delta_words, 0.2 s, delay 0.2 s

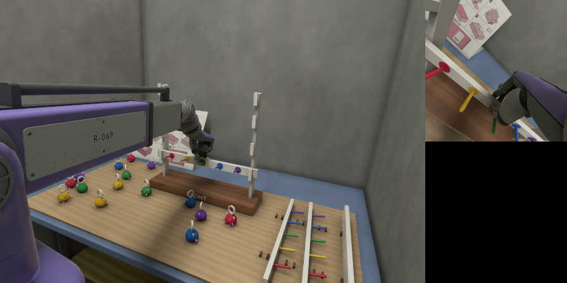R -30 362 913, 12 99 -4, 44 -1 90, 6, tips 14 36 121, 24 56 122, 5 57 122, -8 28 64, -17 31 56. Base. Camera 515, 1 30 95, 100 -4 0

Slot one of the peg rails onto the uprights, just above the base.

R right 1 down 5 away 1 close 6t501507497i499496499m500497498r500500499l500500501 B500500500
